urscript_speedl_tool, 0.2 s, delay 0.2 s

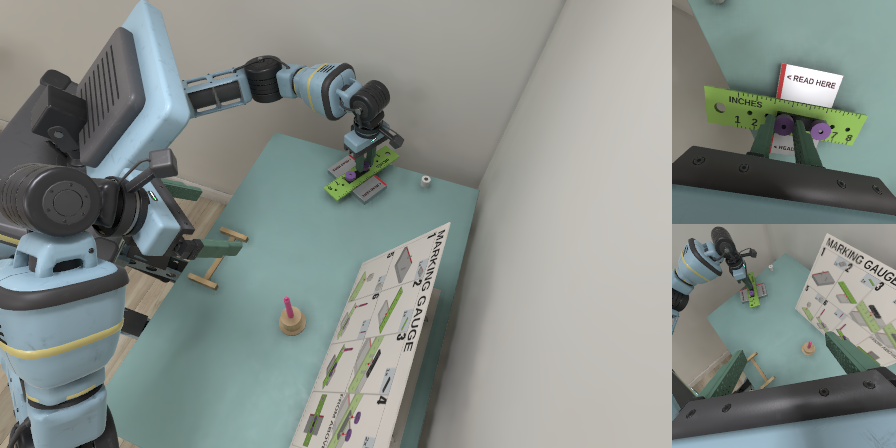R -181 481 323, 51 76 40, 61 0 -79, 110. L 76 809 726, 0 100 0, -78 0 -63, 26. Base. Camera 862, 0 84 55, 100 0 0

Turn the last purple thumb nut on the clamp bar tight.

speedl(in_tool([0.000, 0.000, 0.000, 0.00, 0.00, 0.00]), a=5) # right
rq_move(0) # right
speedl(in_tool([-0.001, 0.000, 0.001, -0.01, 0.02, 0.69]), a=5) # left
rq_move(255) # left
set_base([0.000, 0.000, 0.00])
